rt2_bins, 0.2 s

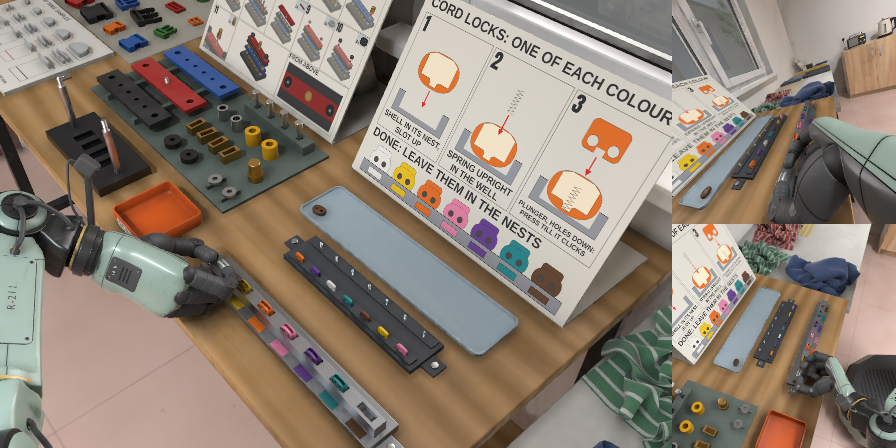R 626 189 31, 78 -29 -56, -34 -94 0, 10, tips 23 36 129, 24 77 131, 8 52 88, -13 49 79. Base. Camera 162 -255 713, 62 36 -70, 49 -87 -1

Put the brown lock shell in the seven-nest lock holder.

0 131 127 141 129 132 135 230 128 127 128 127 129 128 128 128 128 128 128 128 128 128 128
